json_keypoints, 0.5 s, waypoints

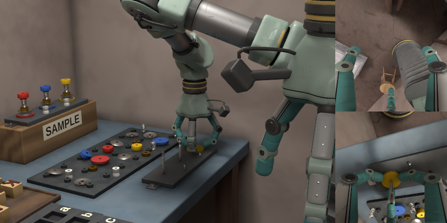R 62 -593 16, 0 0 -100, 95 -30 0, 36, tips 0 -27 132, 22 13 133, -22 13 133. L 444 87 259, 0 0 -100, 0 -100 0, 142, tips 0 82 147, 71 -41 147, -71 -41 147. Base. Camera 826 362 468, -56 -78 -28, -81 59 -2
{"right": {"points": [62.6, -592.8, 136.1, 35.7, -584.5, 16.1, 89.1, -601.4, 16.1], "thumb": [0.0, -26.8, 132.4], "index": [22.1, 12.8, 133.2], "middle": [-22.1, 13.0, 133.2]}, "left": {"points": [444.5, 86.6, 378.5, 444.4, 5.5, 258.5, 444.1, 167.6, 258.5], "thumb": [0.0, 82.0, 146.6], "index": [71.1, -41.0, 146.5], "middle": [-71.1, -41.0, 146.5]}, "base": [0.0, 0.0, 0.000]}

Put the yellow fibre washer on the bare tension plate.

{"right": {"points": [62.5, -593.0, 135.5, 32.0, -583.6, 15.5, 92.6, -602.6, 15.5], "thumb": [0.0, -31.1, 132.2], "index": [26.0, 15.1, 133.3], "middle": [-26.2, 14.9, 133.2]}, "left": {"points": [444.7, 86.5, 378.3, 444.5, 5.3, 258.4, 444.3, 167.4, 258.3]}, "base": [0.1, 0.1, 0.000]}
